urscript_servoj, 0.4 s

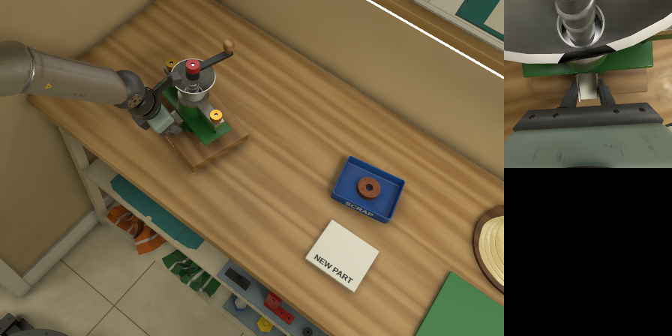R joints -18 49 -21 92 22 18 3, 701 8 55, 43 -11 -90, -26 -97 0, 36. Torso joints 579. Base. Camera 225 -476 1052, 44 23 -87, 60 -79 10
servoj([-0.3174, 0.8564, -0.3739, 1.6025, 0.3796, 0.3080, 0.0485])
rq_move(172)
set_torso([0.579])
set_base([0.000, 0.000, 0.0000])

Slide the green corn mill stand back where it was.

servoj([-0.2905, 0.9361, -0.3755, 1.4373, 0.3742, 0.3649, 0.0573])
rq_move(195)
set_base([0.000, 0.000, 0.0001])
